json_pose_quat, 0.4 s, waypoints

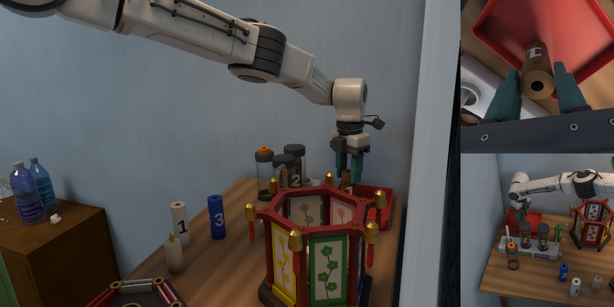R 735 526 103, 0 0 -100, 69 -72 0, 41. Base. Camera 701 -395 490, -29 90 -32, 96 28 -9
{"arm": {"position": [0.735, 0.526, 0.103], "rotation": [0.001, 0.928, 0.372, 0.000], "gripper": 0.041}, "base": [0.000, 0.000, 0.000]}

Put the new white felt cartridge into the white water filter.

{"arm": {"position": [0.735, 0.526, 0.107], "rotation": [0.000, 0.928, 0.373, -0.003], "gripper": 0.049}}
